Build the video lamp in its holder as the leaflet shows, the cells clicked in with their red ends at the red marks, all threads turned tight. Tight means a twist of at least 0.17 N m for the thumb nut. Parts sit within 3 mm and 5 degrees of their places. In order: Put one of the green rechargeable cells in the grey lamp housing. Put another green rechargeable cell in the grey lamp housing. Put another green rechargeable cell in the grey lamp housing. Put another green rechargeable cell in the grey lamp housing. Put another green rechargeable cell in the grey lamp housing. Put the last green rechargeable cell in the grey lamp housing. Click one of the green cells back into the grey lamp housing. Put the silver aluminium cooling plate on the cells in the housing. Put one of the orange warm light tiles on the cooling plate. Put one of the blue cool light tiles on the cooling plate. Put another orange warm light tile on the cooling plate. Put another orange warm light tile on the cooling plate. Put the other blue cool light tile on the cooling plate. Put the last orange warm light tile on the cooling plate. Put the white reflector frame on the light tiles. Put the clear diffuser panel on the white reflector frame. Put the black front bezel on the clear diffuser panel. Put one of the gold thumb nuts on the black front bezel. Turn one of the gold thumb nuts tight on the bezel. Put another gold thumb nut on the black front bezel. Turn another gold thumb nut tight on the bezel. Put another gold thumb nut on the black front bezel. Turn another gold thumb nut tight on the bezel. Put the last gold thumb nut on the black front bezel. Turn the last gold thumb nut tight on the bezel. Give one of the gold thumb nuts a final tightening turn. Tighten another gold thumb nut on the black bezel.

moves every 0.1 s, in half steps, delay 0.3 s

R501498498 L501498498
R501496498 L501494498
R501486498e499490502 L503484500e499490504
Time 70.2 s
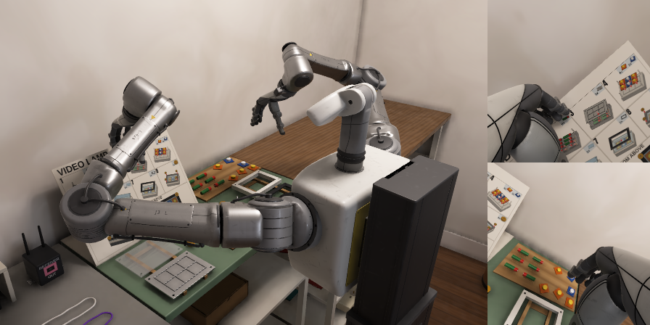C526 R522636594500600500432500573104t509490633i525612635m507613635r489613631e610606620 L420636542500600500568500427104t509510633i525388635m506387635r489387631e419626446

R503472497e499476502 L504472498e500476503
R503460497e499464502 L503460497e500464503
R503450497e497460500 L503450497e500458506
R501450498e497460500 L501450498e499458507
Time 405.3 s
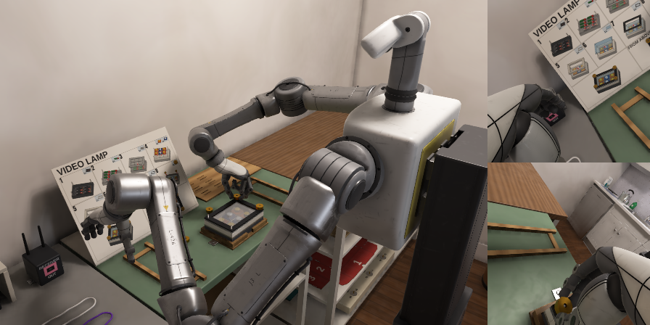C526 R496687566502600500597498476016t516534633i525568635m507565634r489547560e545610592 L421665469500600501577500436104t507524626i525374626m507374627r489373623e484663393

R506500505499624502500t499510497e601536567
R505500504499624502500t499510497
R505500504497620503500t499510497
R506500502497600503500t499510497
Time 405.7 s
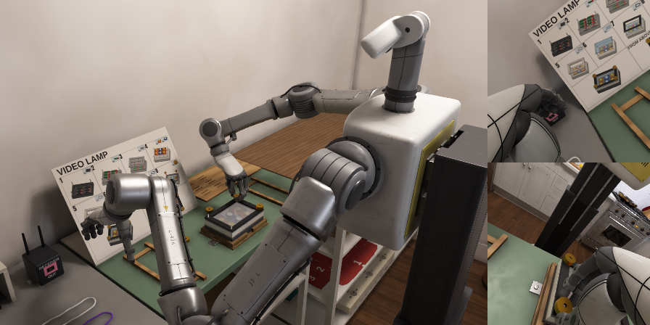C526 R496687567502600500542499409016t516534634i525568635m507565634r489547560e563616606 L421665470500600501577500436104t507524626i525374626m507374627r489373623e484663393

R504498501497572503500t499510497
R504498501499540502500t499510497
Rt499510497
Rt499510497
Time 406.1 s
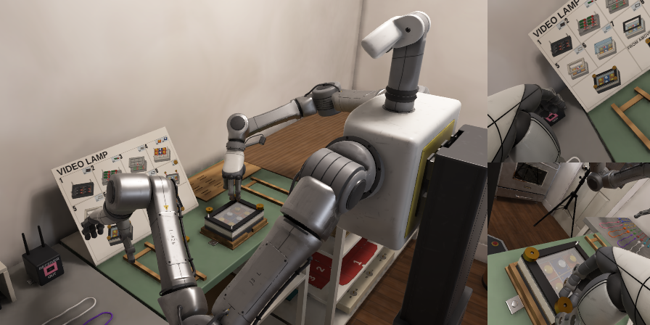C526 R496687567501600499467499406016t516534634i525568635m507565634r489547560e581616615 L422665470500600501577500436104t507524626i525374626m507374627r489373623e484663393

Rt499510497
R503498500499496502500t499507498i500495499m500498499
R503496500499476502500t500502500i500498500m500499500
R503492500500450500500t500499500i499500500m500501500
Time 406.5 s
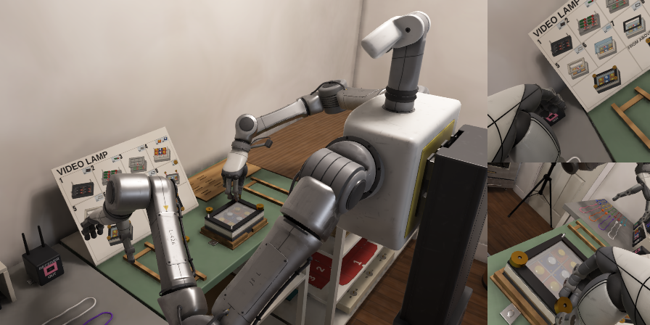C526 R496687567500600499456499410016t516534634i525568635m507566634r489547560e583616616 L421665470500600500577500436104t507524626i525374626m507374627r489373623e484663393

R501486498501418498500i499500500
R500482500500392500500t500499500i500500499m500501500
R498484499500380500500t500499500i500500499
R500492497503378500500t499497500i500503500m500503500
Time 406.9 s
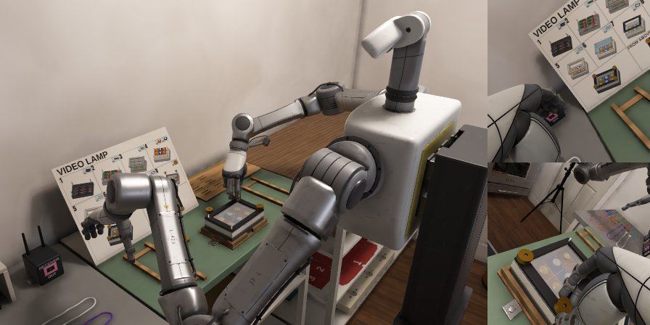C526 R496686567500600498481498402019t516533634i525570636m507567635r489547560e575617612 L421665470500600500577500436104t507524626i525374626m507374627r489373623e484663393

R503496497503378500500t499497500m500505500r500498505
R503496497503378500500t500497500r500497507
R503496497504378498500r500498508
R503496497504378498500m500501501r500499506e432440441
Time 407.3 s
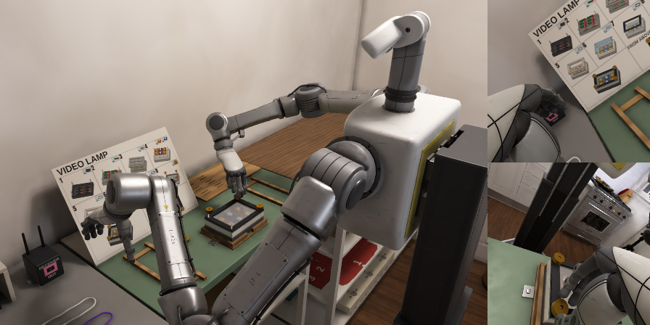C526 R496684567500600498563498422022t515531634i525571635m507569635r489546560e554613600 L421665470500600500577500436104t507524626i525374626m507374627r489373623e484663393

R503498500503378500500
R504498501503378500500r500500502
R504498501503378500500
R504498501502378501500
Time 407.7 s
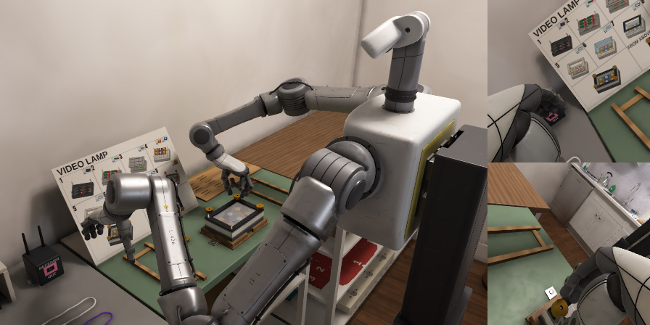C526 R496683566501600500600499500027t515529634i525572635m507572635r489543570e541602589 L421665469500600500577500436104t507524626i525374626m507374627r489373623e484663393

R504498501502378501500
R504498501502378501500e507432504
R506496500502378501500e521442518
R506496500500380500500
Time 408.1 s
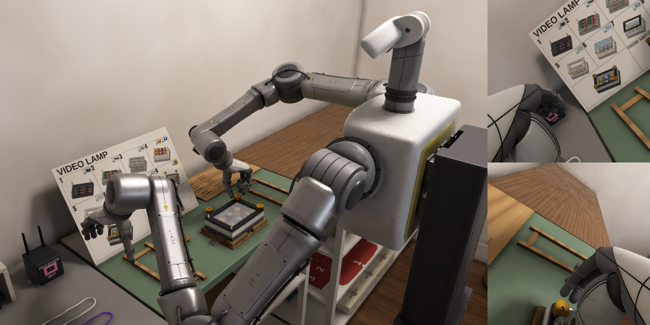C526 R496684566501600501562499578027t515529634i525572635m507572636r489544571e540590588 L421665469500600500577500436104t507524626i525374626m507374627r489373623e484663393

R504496501500380500500
R505498504500380500500
R505498504500380500500
R504498501499380502500
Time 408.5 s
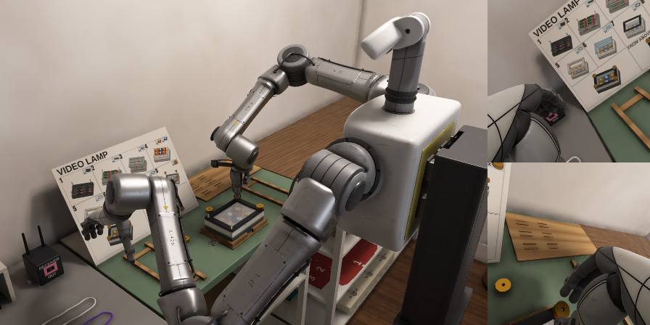C526 R496684566499600501477499597027t515529634i525572635m507572636r489544571e547578593 L421665469500600501577500436104t507524626i525374626m507374627r489373623e483663394

R503502503499380502500e563466540
R503508503497384500500
R502508504497406500500e524478509
R503506503497432500500e507490501
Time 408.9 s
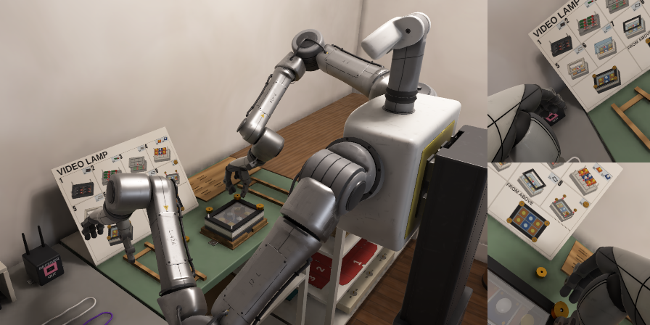C526 R496684566499600501410499543027t515529634i525572635m507572636r489544571e560570602 L421665470500600501577500436104t507524626i525374626m507374627r489373623e484663393

R500502503496464502500
R500498503496488502500
hold
hold
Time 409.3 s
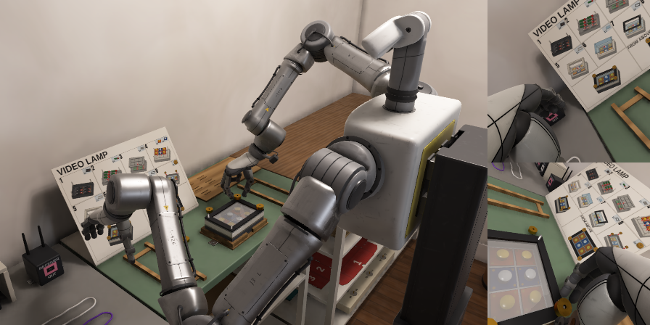C526 R497686567499600500402499481027t515529634i525572635m507572636r489544571e563566603 L421665469500600500577500436104t507524626i525374626m507374627r489373623e484663393

R501502498t500501500i501499500m500498500
R501504498t501504500i501496500m500494500
R501504498i500495500
R502502501500504500500t501504500i500495500m500495499
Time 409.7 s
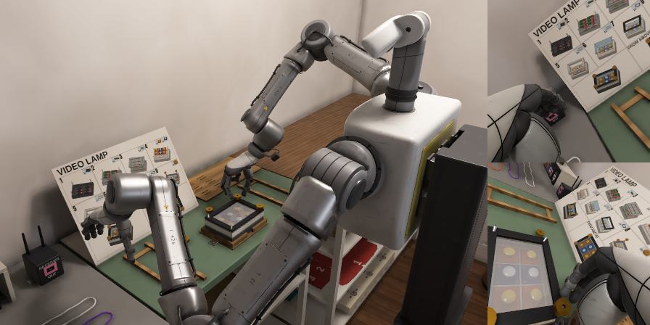C526 R497686567499600499402498479027t515529634i525572635m507572636r489544571e563566604 L421665469500600500577500436104t507524626i525374626m507374627r489373623e484663393

R503500500500526500500t500501500i499500500m500499499
R503500500502552501500t500507498i499498499m500497498r500500499e515544523
R504500498502582501500t501513496i499496498m500495498r500500497
R503500500500608500500t501516495i499493498m499493497e476566498
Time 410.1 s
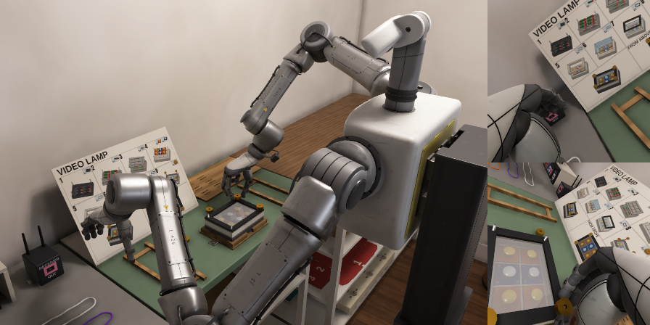C526 R496686567499600499402499482019t515531634i526567636m507567635r489544571e564568605 L421665469500600500577500436104t507524626i525374626m507374627r489373623e484663393

R501498498500620500500t501515496r500500497
R500498497503624500500t501515496i499492498r500500497
R500498497503624500500t501515496r500500497
R500498497503622500500t501515496m500495499r500501497
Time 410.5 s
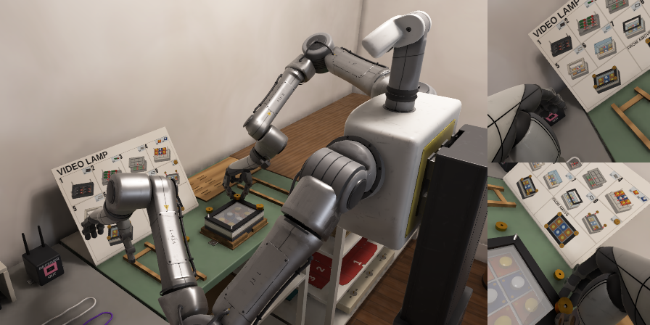C526 R497687567499600499411499546016t516534633i525567635m506565634r489544568e561581606 L422665470500600500577500436104t507524626i525374626m507374627r489373623e483663393

R501498498503622500500t501515496r500501497
R500498497502622501500t501515495r500501497
R500500497500622500500t501515495r500501497e455540451
R500500500500622500500t500515495i498492497e456514450
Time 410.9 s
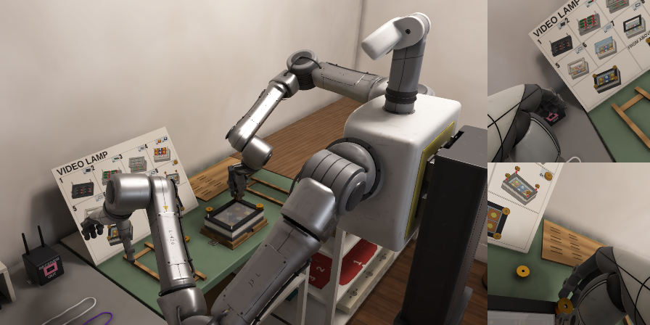C526 R496687567499600501480499598015t516534634i526567635m506565635r489544564e547593596 L421665469500600500577500436104t507524626i525374626m507374627r489373623e483663394

R500498500501622498500t500514495r500501499e468506460
R499498502500624500500t500514495r500501499e481526476
R499498502500624500500t500514496
R500498503499622502500t500514496
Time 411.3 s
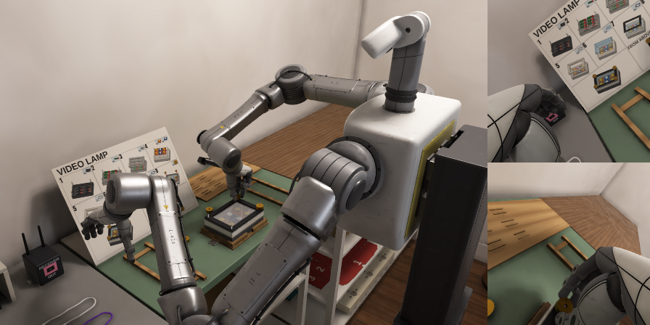C526 R496687566501600502564498577015t516534634i526567635m506565635r489545561e540598587 L421665469500600500577500436104t507524626i525374626m507374627r489373623e484663393

R500498503499622502500t500513496i499490497
R502498504500622503500t500514495
R503498503500622503500t499514496
R503498503499620502500t499514496
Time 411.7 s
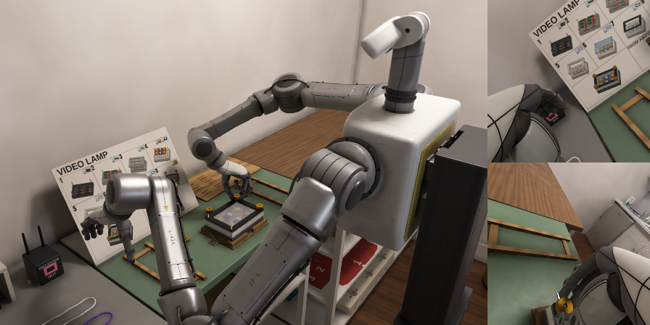C526 R496687566502600500600498497015t516535634i525568635m506565635r489546560e543608590 L421665470500600500577500436104t507524626i525374626m507374627r489373623e483663393

R505498504499622502500t499514496
R505498504499622502500t499514495
R505498504499624502500t499514495
R505498504499618502500t499514495
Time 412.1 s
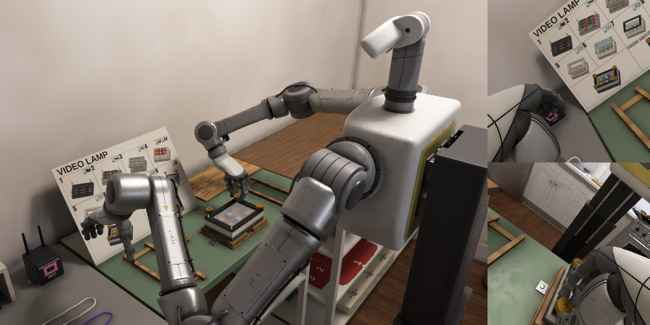C526 R496687567502600500561499421015t516535634i526567635m506565635r489546560e558614602 L421665470500600501577500436104t507524626i525374626m507374627r489373623e484663393

R506498502497598503500t499514496
R504498501499570504500t499514496
R503498500499538504500t499514496
Rt499514495
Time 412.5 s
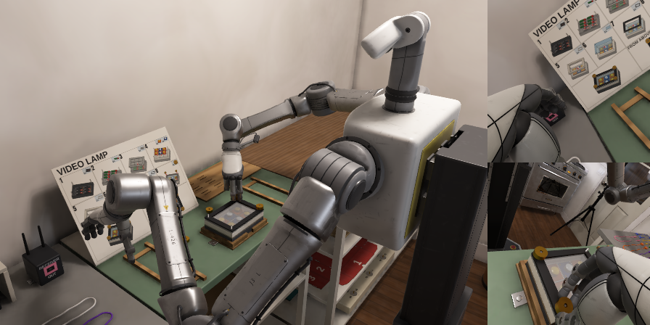C526 R496687567502600499479499402015t516535633i526567635m506565635r489546560e578615614 L422665469500600501577500436104t507524626i525374626m507374627r489373623e484663393

Rt498509497i498494498m501497498
R503498500500500500500t498509497m501497499
Rt498511497i498493498
Rt498509497i498493498m500497499
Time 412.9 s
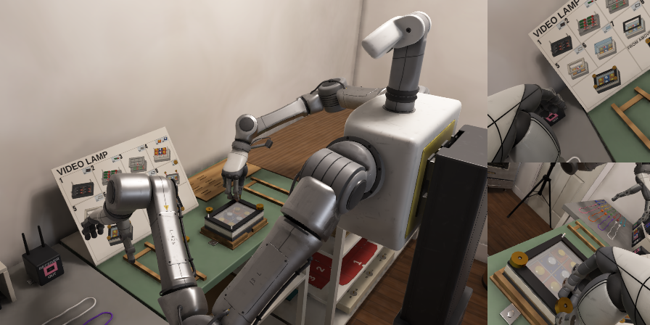C526 R496687567500600498456498410015t516534634i526567635m506565635r489546560e583615616 L421665470500600500577500436104t507524626i525374626m507374627r489373623e484663393

R503496500502496501500t499507498i499495499m500498499
R503494500502476501500t500502500i500498500m500499500
R502490501500450500500t500499500i500500499m500501500
R500486500500420500500i500500499
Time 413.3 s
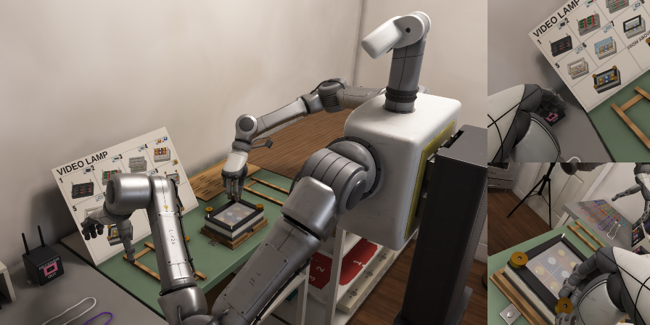C526 R496687567500600498457498410016t516534633i526568635m507565635r489546560e582614616 L421665470500600500577500436104t507524626i525374626m507374627r489373623e484663393

R501482498500398500500t500499500i500500499
R500484497501386498500t500499500i500501500m500500499
R500490497501384498500t499496500i500504501m500504500r500499502
R503496497501384498500t499497500m500506500r500499505
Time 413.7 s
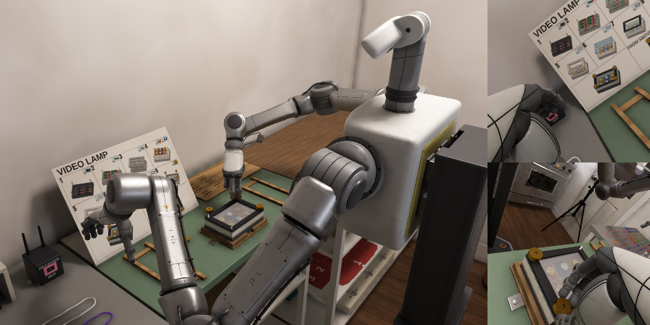C526 R496684567500600498510498400019t516533634i526569635m507567635r489546560e570615610 L421665470500600500577500436104t507524626i525374626m507374627r489373623e484663393

R503498497503382500500r500497507
R503498497503384500500r500498507
R503496497504384498500i499500500r500499506e437456442
R504498498504384501500e445440451
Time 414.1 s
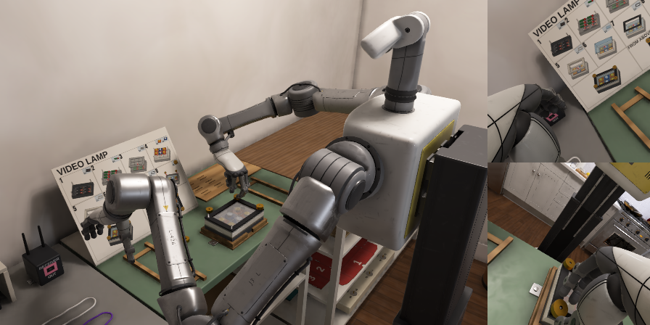C526 R495684567501600498582498442026t515530634i526572636m507572635r489545565e550611597 L421665469500600500577500436104t507524626i525374626m507374627r489373623e484663393

R506498500504382501500t500499501
R506498500503382500500
R504498501503384500500
R504498501502384501500
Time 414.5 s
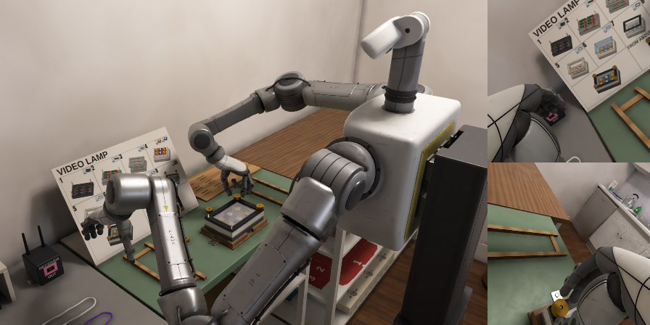C526 R496684566501600500597499524027t515529634i525572636m507573635r489544571e540600588 L421665469500600500577500436104t507524626i525374626m507374627r489373623e483663393

R504498501502382501500
R506498502500384500500
R506498500500384500500e526456525
R504502501500384500500
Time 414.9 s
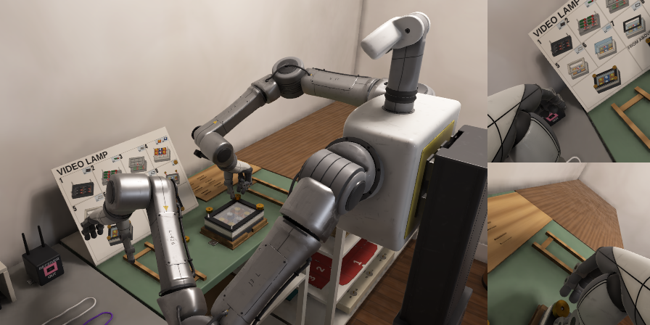C526 R496684566500600501545499589028t515528635i525572636m507573635r489544571e540588587 L421665469500600500577500436104t507524626i525374626m507374627r489373623e483663393

R504508501500390500500
R504508501500410500500
R504506501499434502500
R504504501499464502500
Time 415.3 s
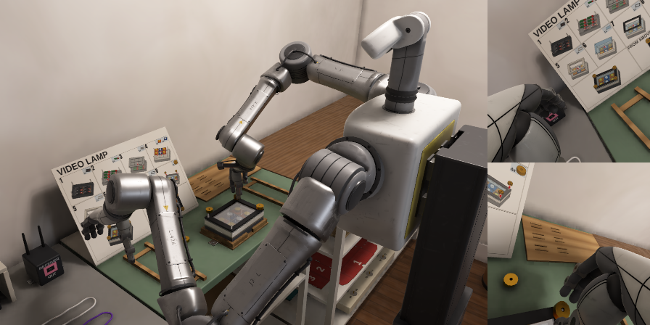C526 R496685567500600501463499593028t515528635i525572636m507573635r489544571e547579593 L421665470500600501577500436104t507524626i525374626m507374627r489373623e483663393

hold
hold
hold
R503500500t501505500i500496500m500497500
